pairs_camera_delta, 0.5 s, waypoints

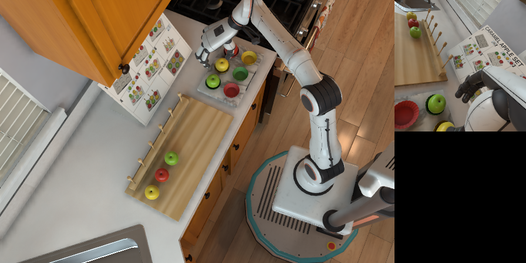R 83 -296 1520, 7 35 93, -97 26 -3, 68, tips 21 22 177, 34 111 178, 9 111 178, -14 58 91, -31 56 82. Base. Camera 1460, -8 -35 -93

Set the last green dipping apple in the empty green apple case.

position x=-87 y=+162 z=-55 rotation rx=+0.1 ry=+1.0 rz=+2.2 grip=-1 thumb thumb_x=+0 thumb_y=+0 thumb_z=+0 index index_x=+0 index_y=+0 index_z=+0 middle middle_x=+0 middle_y=+0 middle_z=+0 ring ring_x=+0 ring_y=-1 ring_z=+2 little little_x=+1 little_y=-1 little_z=+3 | base forward=+0 left=+0 turn_left=+0.0
